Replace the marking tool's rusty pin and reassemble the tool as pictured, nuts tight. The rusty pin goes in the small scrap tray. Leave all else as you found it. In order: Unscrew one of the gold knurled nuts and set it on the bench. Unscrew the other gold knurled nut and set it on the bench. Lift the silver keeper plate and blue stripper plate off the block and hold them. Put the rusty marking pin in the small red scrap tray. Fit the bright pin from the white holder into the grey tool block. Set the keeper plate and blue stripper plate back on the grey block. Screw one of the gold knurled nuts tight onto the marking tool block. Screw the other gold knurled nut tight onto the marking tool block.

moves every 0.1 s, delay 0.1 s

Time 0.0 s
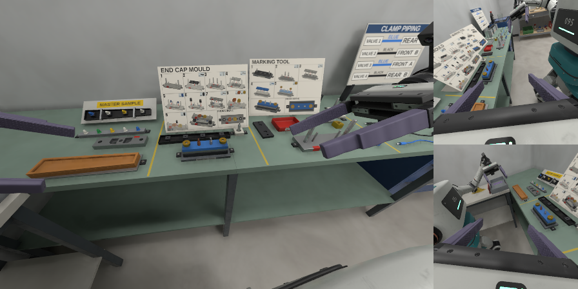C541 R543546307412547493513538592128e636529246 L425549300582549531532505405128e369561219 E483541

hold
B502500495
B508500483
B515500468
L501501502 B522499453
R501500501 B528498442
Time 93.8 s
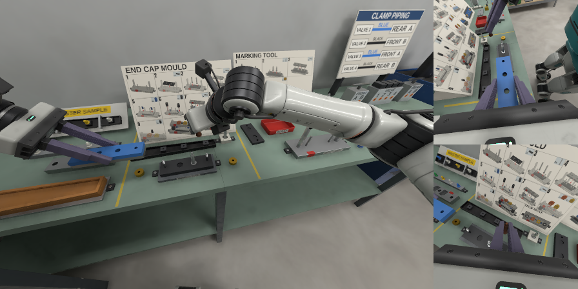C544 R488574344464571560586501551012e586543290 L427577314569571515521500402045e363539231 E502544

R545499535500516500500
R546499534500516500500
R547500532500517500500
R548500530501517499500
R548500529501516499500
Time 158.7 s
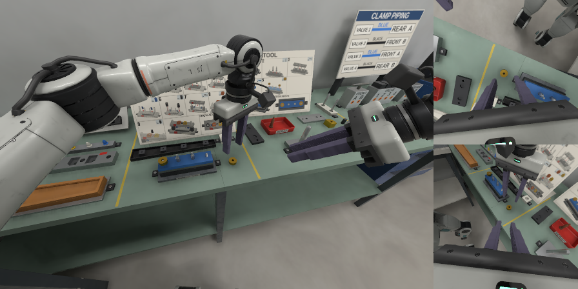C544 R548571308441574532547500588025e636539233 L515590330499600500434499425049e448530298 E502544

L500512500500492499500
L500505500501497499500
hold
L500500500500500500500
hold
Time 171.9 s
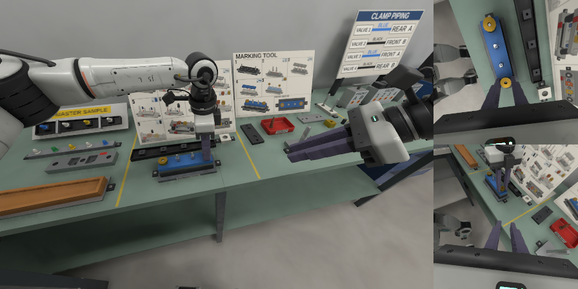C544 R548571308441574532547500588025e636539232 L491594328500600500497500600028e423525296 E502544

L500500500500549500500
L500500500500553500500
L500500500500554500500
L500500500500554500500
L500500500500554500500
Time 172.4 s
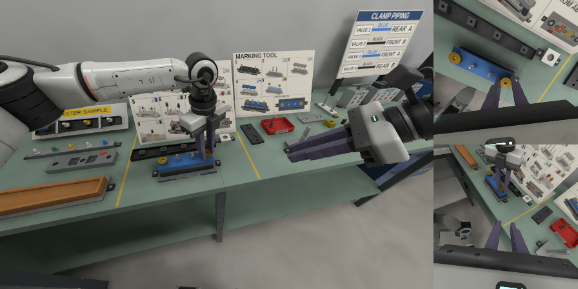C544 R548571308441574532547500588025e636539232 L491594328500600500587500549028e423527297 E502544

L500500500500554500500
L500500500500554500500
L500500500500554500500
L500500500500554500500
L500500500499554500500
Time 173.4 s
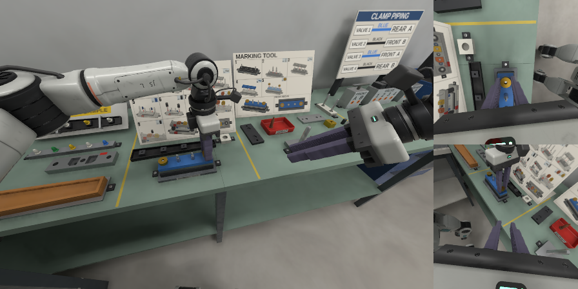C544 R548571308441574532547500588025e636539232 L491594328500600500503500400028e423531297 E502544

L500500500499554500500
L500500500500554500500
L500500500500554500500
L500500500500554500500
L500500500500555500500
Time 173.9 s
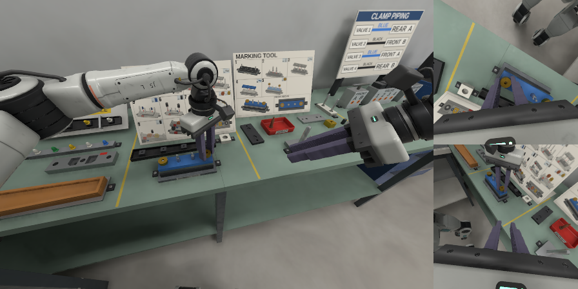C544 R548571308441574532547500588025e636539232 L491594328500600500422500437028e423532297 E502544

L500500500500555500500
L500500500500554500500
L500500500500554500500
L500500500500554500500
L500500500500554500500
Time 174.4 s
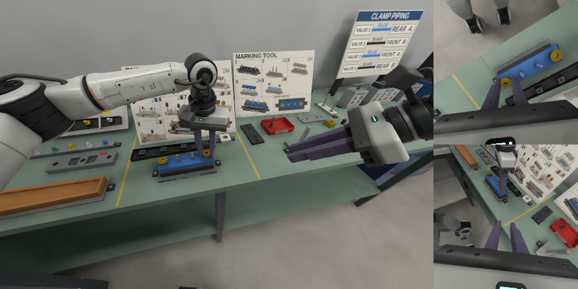C544 R548571308441574532547500588025e636539232 L491595328500600500406500535028e423533297 E502544

L500500500500554500500
L500500500500542500500
L500500500500520500500
hold
hold
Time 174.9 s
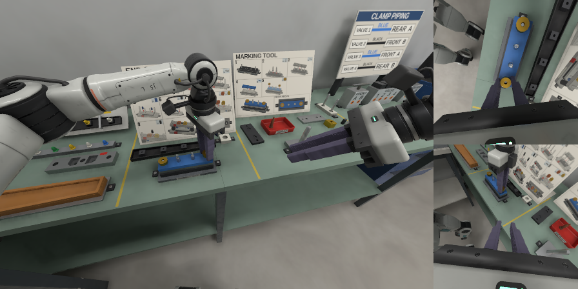C544 R548571308441574532547500588025e636539232 L491595328500600500441500581028e423534297 E502544

L500500500500500500510
L500500500500500500509
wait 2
L500500500500496500500
L500500500500477500500e501494500
L500500500500457500500
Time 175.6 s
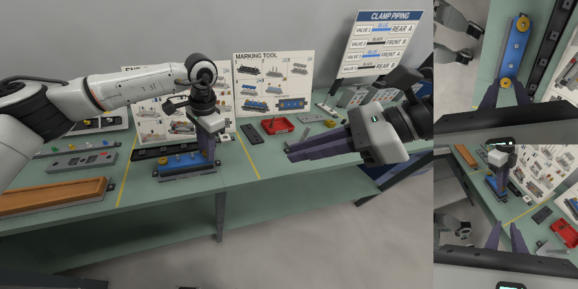C544 R548571308441574532547500588025e636540232 L491595328500600500436500577037e423533297 E502544

L500500500500448500500
L500500500500446500500
L500500500500446500500
L500500500500446500500
L500500500500446500500
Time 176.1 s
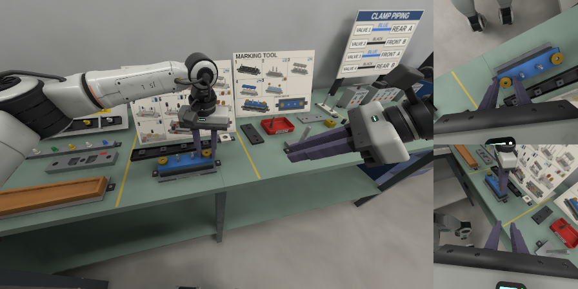C544 R548571308441574532547500588025e636539232 L491594328500600500401500489037e423532297 E502544

L500500500500446500500
L500500500500446500500
L500500500500446500500
L500500500500446500500
L500500500500446500500
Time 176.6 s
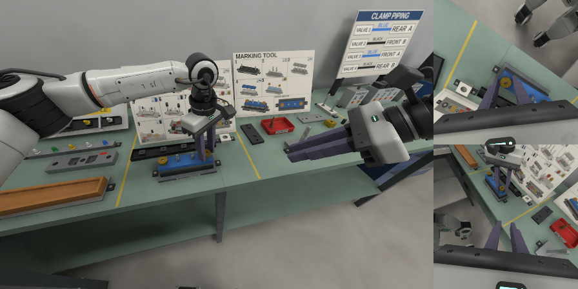C544 R548571308441574532547500588025e636539232 L491594328500600500459500409037e423531297 E502544

L500500500500446500500
L500500500500446500500
L500500500501446500500
L500500500501446500500
L500500500500446500500e499494499
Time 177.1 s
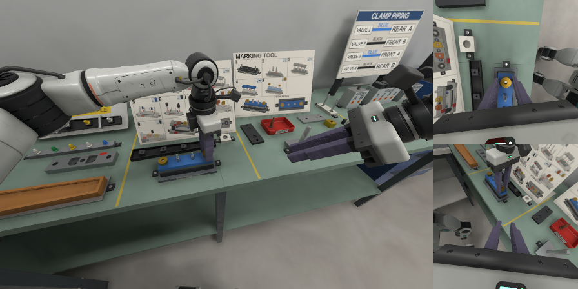C544 R548571308441574532547500588025e636539232 L491594328500600500557500418037e423530297 E502544

L500500500500446500500
L500500500500446500500
L500500500500446500500
L500500500500446500500
L501500500500446500500
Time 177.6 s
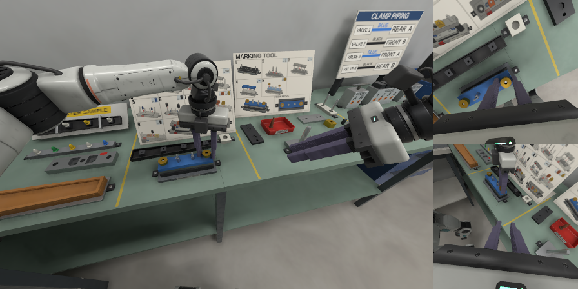C544 R548571308441574532547500588025e636539232 L491595328500600500600500506037e423528297 E502544

L500500500500446500500
L500500500500446500500
L500500500500446501500
L500500500500446501500
L500500500500446500500
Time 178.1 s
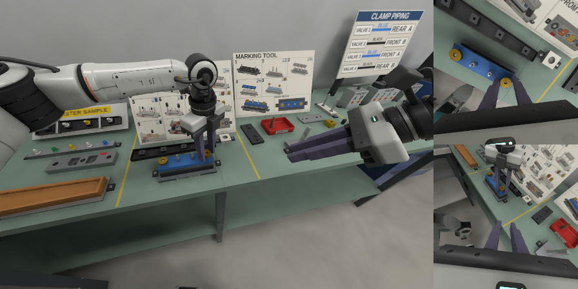C544 R548571308441574532547500588025e636539232 L491595328500600500546500589037e424526296 E502544

L500500500500450500500
L500500500500469500500
hold
hold
L499500500500500500480
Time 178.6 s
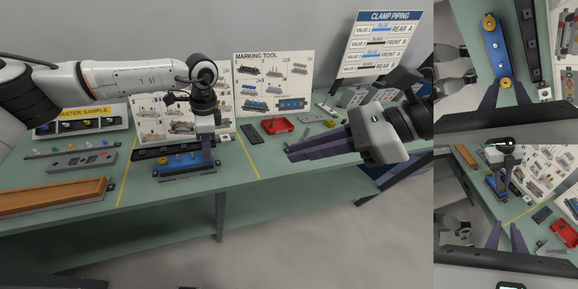C544 R548571308441574532547500588025e636539232 L491595328500600500490500599037e423526296 E502544

hold
hold
hold
L500500500500504500500
L500500500500523500500
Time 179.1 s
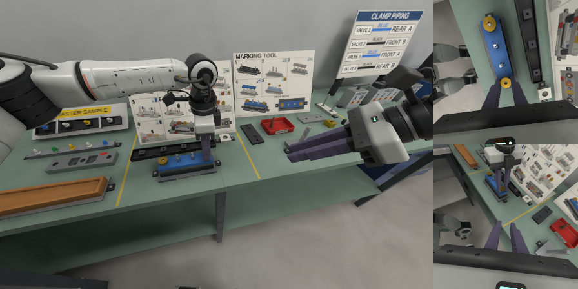C544 R548571308441574532547500588025e636539232 L491595328500600500490500600027e423526296 E502544

L500500500500543500500
L500500500500552500500
L500500500500554500500e500500500
L500500500500554500500
L500500500500554500500
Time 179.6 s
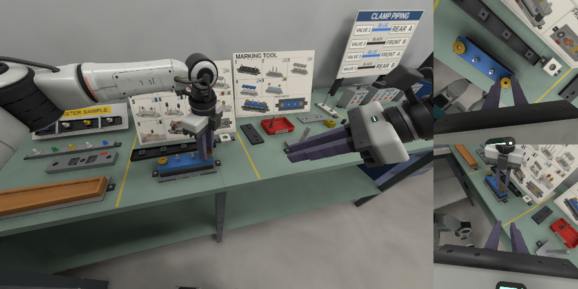C544 R548571308441574532547500588025e636539232 L491595328500600500568500573027e423527296 E502544

L500500500500554500500
L500500500500554500500
L500500500500554500500
L500500500500554500500
L500500500500554500500
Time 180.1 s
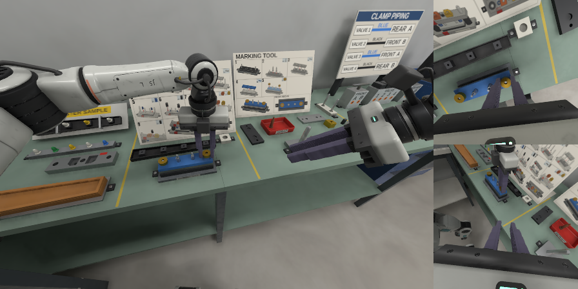C544 R548571308441574532547500588025e636539232 L491595328500600500595500470027e423529297 E502544

L500500500500554500500
L500500500499554500500
L500500500499555500500
L500500500500555500500
L500500500500554500500
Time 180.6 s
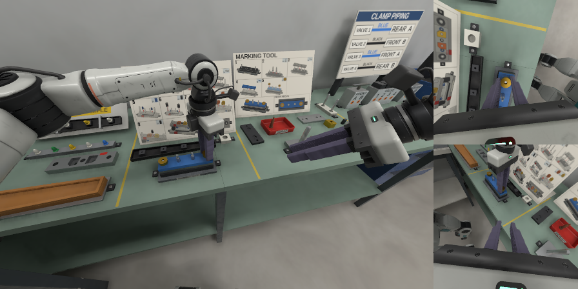C544 R548571308441574532547500588025e636539232 L491595328500600500523500403027e423531297 E502544

L500500500500554500500
L500500500500554500500
L500500500500554500500
L500500500500554500500
L500500500500554500500
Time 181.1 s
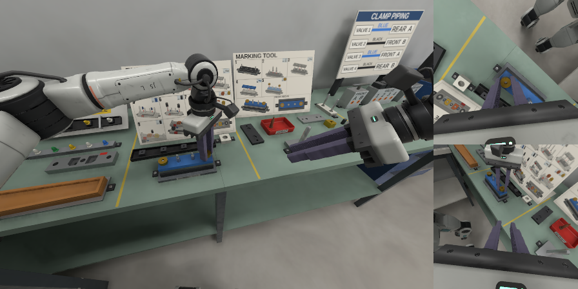C544 R548571308441574532547500588025e636539232 L491595328500600500436500423027e423533297 E502544

L500500500500554500500
L500500500500554500500
L500500500500554500500
L500500500500554500500e501497500
L500500500500554500500
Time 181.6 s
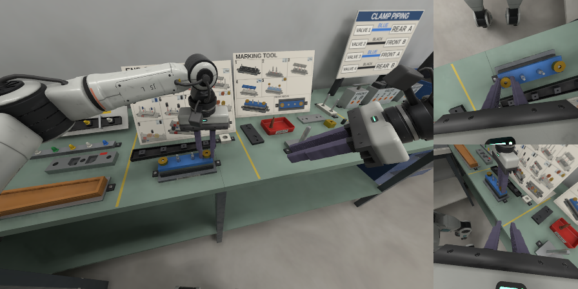C544 R548571308441574532547500588025e636540232 L491595328500600500401500515027e423533297 E502544

L500500500500554500500
L500500500500550500500
L500500500500531500500
L500500500500511500500
hold
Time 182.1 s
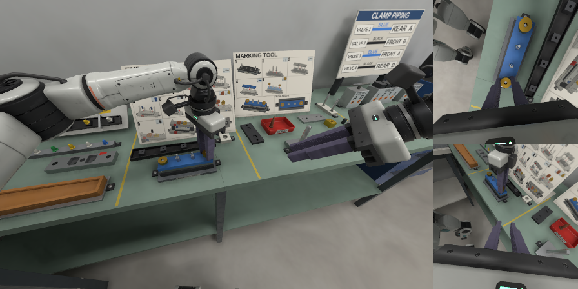C544 R548570308441574532547500588025e636539233 L491594328500600500441500581027e423533297 E502544

hold
L500500500500500500510
hold
hold
hold
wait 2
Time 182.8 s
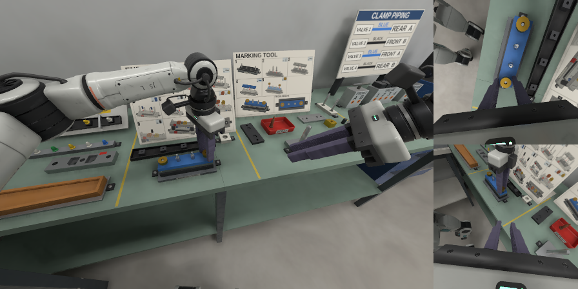C544 R548570308441574532547500588025e636539233 L491594328500600500441500581037e423533297 E502544

L500500500500496500500
L500500500500477500500
L500500500500457500500
L500500500500448500500
L500500500500446500500
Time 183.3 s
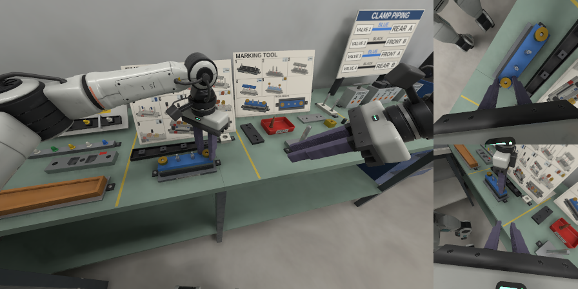C544 R548570308441574532547500588025e636539233 L491594328500600500408500539037e423533297 E502544

L500500500500446500500
L500500500500446500500
L500500500500446500500
L500500500500446500500
L500500500500446500500
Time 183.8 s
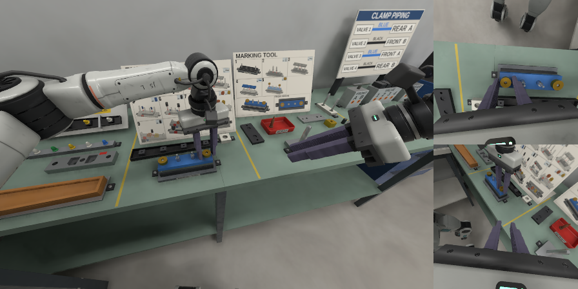C544 R548570308441574532547500588025e636539233 L491594328500600500419500441037e423532297 E502544

L500500500500446500500
L500500500500446500500e501494500
L500500500500446500500
L500500500500446500500
L500500500500446500500
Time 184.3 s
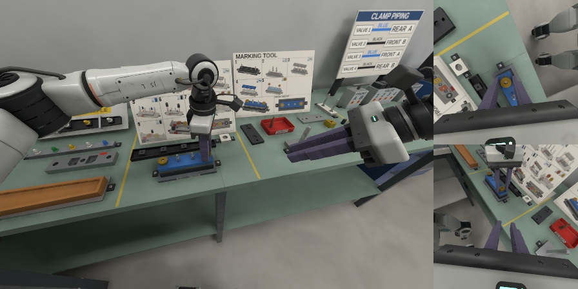C544 R548571308441574532547500588025e636539232 L491595328500600500509500400037e423531297 E502544

L500500500500446500500
L500500500501446500500
L500500500501446500500
L500500500500446500500
L500500500500446500500
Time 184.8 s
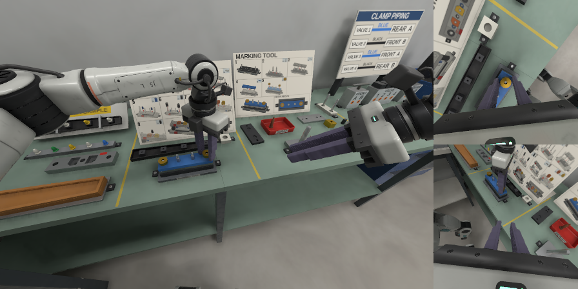C544 R548571308441574532547500588025e636539232 L491595328500600500590500456037e423530297 E502544

L500500500500446500500
L500500500500447500500
L500500500500446500500
L500500500500446500500
L500500500500446500500e500493499
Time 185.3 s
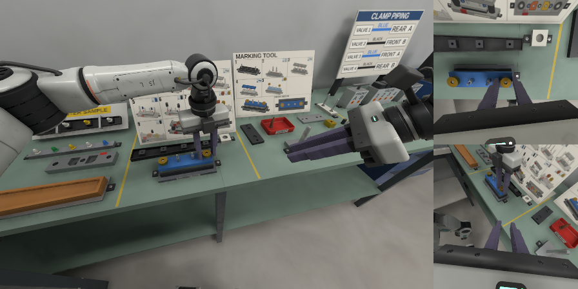C544 R548571308441574532547500588025e636539232 L491595328500600500584500554037e423528297 E502544

L500500500500446501500
L500499500500446501500
L501500500500446500500
L500500500500450500500
L499500500500469500500
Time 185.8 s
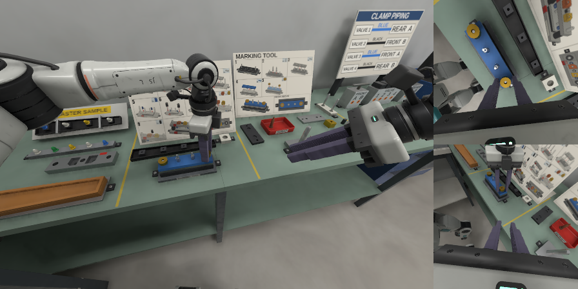C544 R548571308441574532547500588025e636539232 L491595328500600500499500600037e423525296 E502544

L500500500500489500500
L500500500
L500500500500501500480
hold
L500500500500500500500
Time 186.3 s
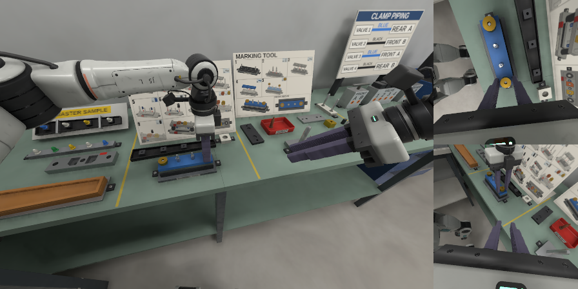C544 R548571308441574532547500588025e636539232 L491595328500600500490500599034e423525296 E502544

hold
L500500500500504500500
L500500500500523500500
L500500500500543500500
L500500500500552500500
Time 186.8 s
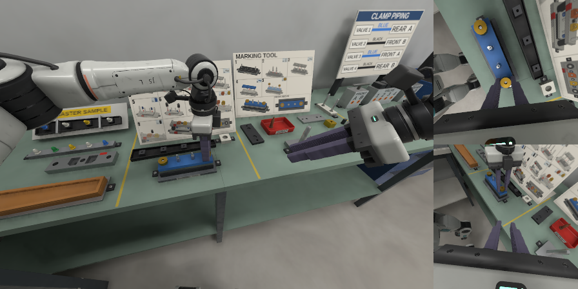C544 R548571308441574532547500588025e636539232 L491595328500600500523500597028e423526296 E502544

L500500500500554500500
L500500500500554500500
L500500500500554500500
L500500500500554500500
L500500500500554500500
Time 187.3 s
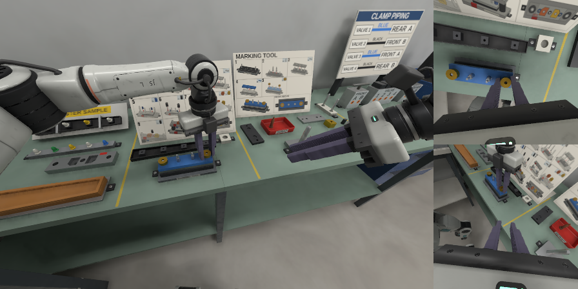C544 R548571308441574532547500588025e636539232 L491595328500600500595500531028e423529297 E502544

L500500500500554500500
L500500500500554500500
L500500500499554500500
L500500500499554500500
L500500500500554500500
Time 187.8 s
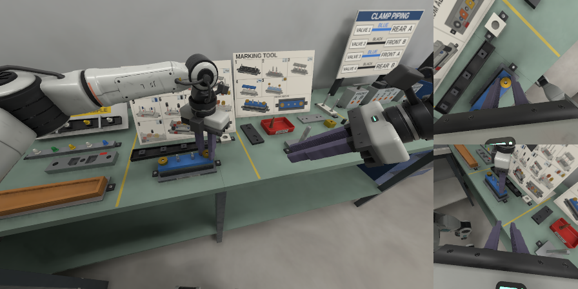C544 R548571308441574532547500588025e636539232 L491595328500600500575500434028e423531297 E502544

L500500500500554500500
L500500500500554500500
L500500500500554500500e500499500
L500500500500554500500
L500500500500554500500
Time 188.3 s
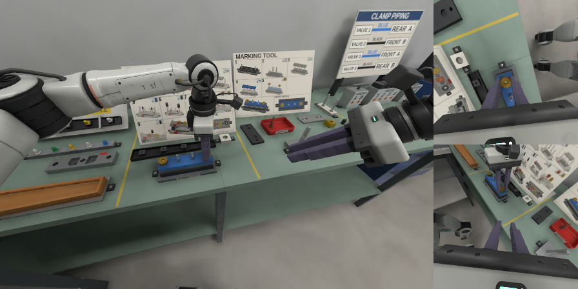C544 R548571308441574532547500588025e636539232 L491595328500600500483500401028e423531297 E502544

L500500500499554500500
L500500500499554500500
L500500500499554500500
L500500500499554500500
L500500500500554500500
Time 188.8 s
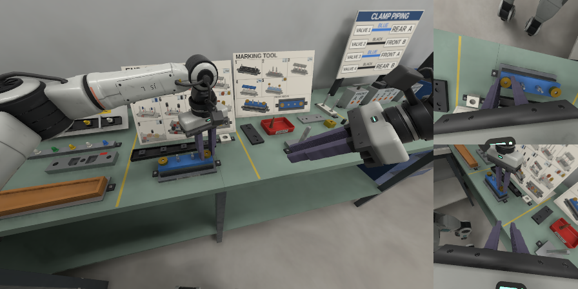C544 R548571308441574532547500588025e636539232 L491595328500600500407500464028e423533297 E502544

L500500500500554500500
L500500500500555500500
L500500500500555500500
L500500500500554500500
L500500500500550500500
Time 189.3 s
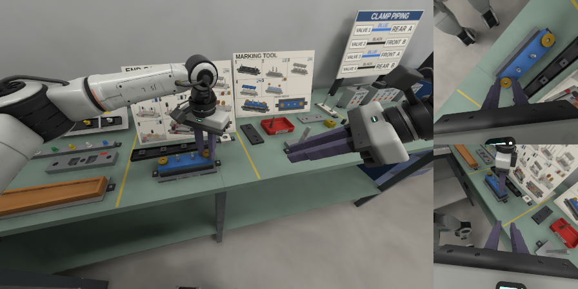C544 R548571308441574532547500588025e636539232 L491595328500600500421500562028e423534297 E502544

L500500500500531500500
L500500500500511500500
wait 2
L500500500500500500510
L500500500500500500508
hold
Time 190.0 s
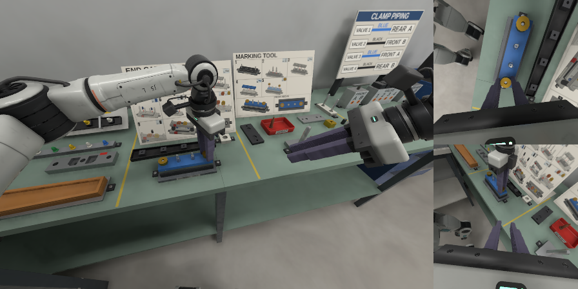C544 R548571308441574532547500588025e636539232 L491595328500600500441500581028e423534297 E502544

hold
L500500500500496500500
L500500500500477500500
L500500500500457500500
L500500500500448500500e501494500
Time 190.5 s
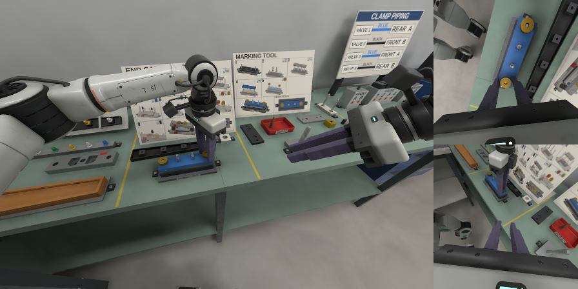C544 R548571308441574532547500588025e636539232 L491595328500600500424500565036e423534297 E502544

L500500500500446500500
L500500500500446500500
L500500500500446500500
L500500500500446500500
L500500500500446500500
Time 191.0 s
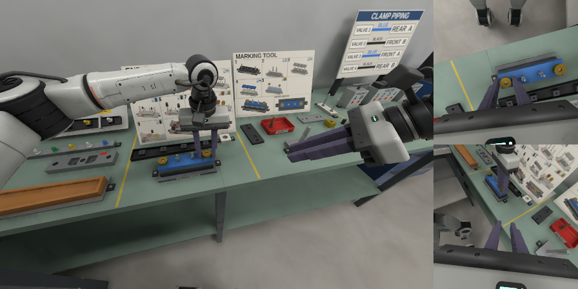C544 R548571308441574532547500588025e636539232 L491595328500600500405500468036e423532297 E502544

L500500500500446500500
L500500500500446500500
L500500500500446500500
L500500500500446500500
L500500500501446500500
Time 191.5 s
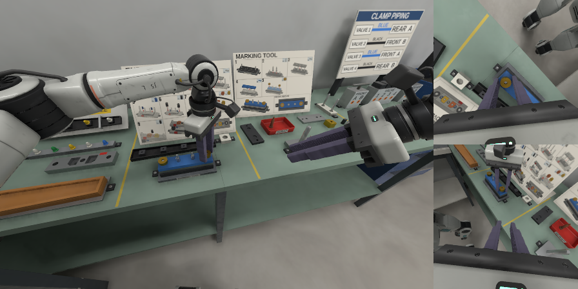C544 R548571308441574532547500588025e636539232 L491595328500600500478499402036e423532297 E502544

L500500500501446500500
L500500500500446500500
L500500500500446500500
L500500500500446500500
L500500500500446500500e499494499
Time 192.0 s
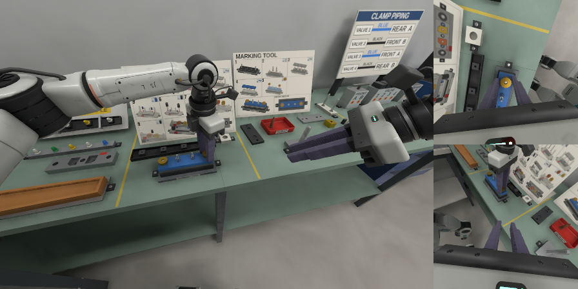C544 R548571308441574532547500588025e636539232 L491595328500600500572500431036e423531297 E502544

L500500500500446500500
L500500500500446500500
L500500500500446500500
L500500500500446500500
L500500500500446500500
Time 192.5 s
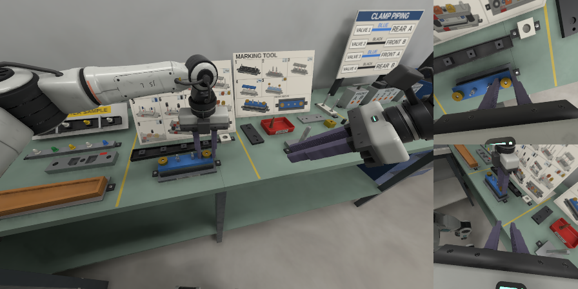C544 R548571308441574532547500588025e636539232 L491595328500600500596500526036e423528297 E502544

L500500500500446501500
L500500500500446501500
L500500500500446500500
L500500500500446500500
L500499500500450500500
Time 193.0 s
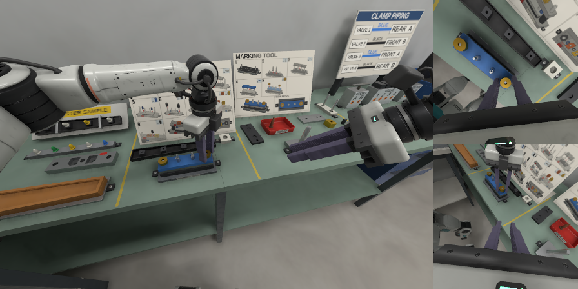C544 R548571308441574532547500588025e636539232 L491595328500600500527500596036e423527296 E502544

L500499500500469500500
hold
L500501499
L500501500500500500480
L500500500
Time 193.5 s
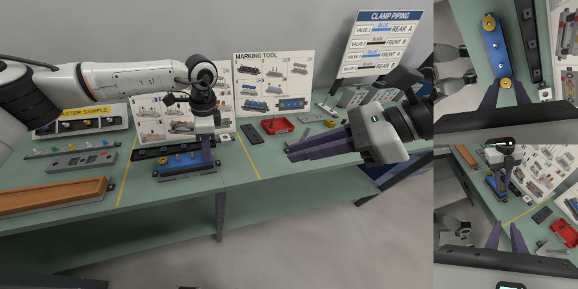C544 R548571308441574532547500588025e636539232 L491595328500600500489500599036e423526296 E502544

L500500500
hold
hold
hold
L500500500500504500500
L500500500500522500500
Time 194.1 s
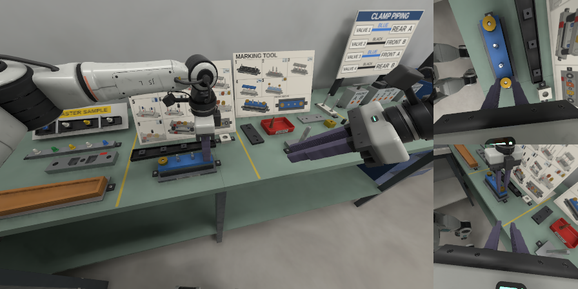C544 R548571308441574532547500588025e636539232 L491595328500600500492500600028e423526296 E502544

L500500500500542500500
L500500500500551500500
L500500500500552500500
L500500500500552500500
L500500500500552500500
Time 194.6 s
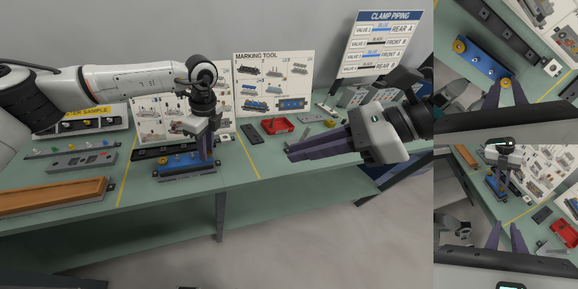C544 R548571308441574532547500588025e636539232 L491595328500600500566500575028e423528297 E502544

L500500500500553500500
L500500500500553500500e500500500
L500500500500552500500
L500500500500552500500
L500500500500552500500
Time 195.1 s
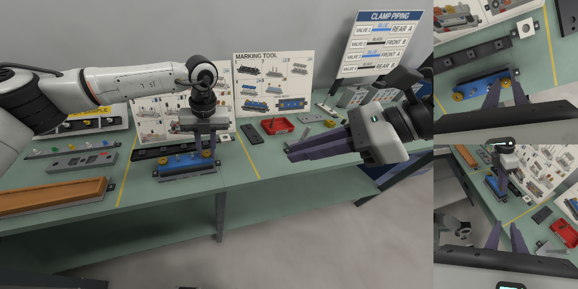C544 R548571308441574532547500588025e636539232 L491595328500600500599500486028e423530297 E502544

L500500500500553500500
L500500500500553500500
L500500500500552500500
L500500500500552500500
L500500500500552500500
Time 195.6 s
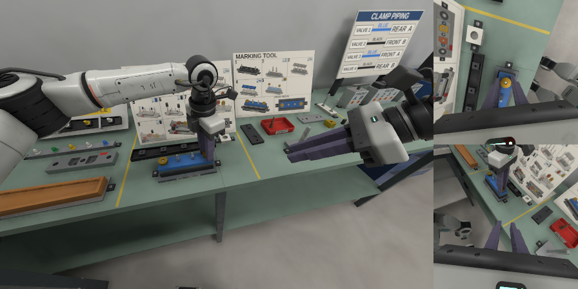C544 R548571308441574532547500588025e636539232 L491596328500600500542500409028e423531297 E502544

L500500500500553500500
L500500500500553500500
L500500500500552500500
L500500500500552500500
L500500500500552500500
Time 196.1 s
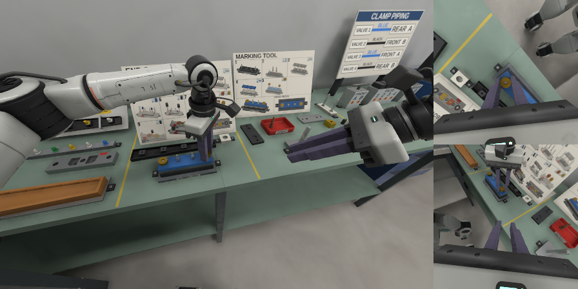C544 R548571308441574532547500588025e636539232 L491596328500600500446500416028e423533297 E502544

L500500500500552500500
L500500500500553500500
L500500500500553500500
L500500500500553500500
L500500500500549500500
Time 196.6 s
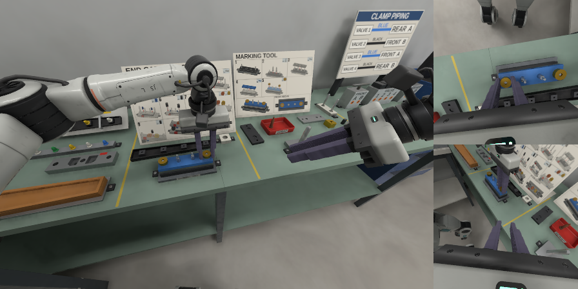C544 R548571308441574532547500588025e636539232 L491596328500600500400500499028e423534297 E502544

L500500500500531500500
L500500500500512500500
hold
hold
L500500500500522500500
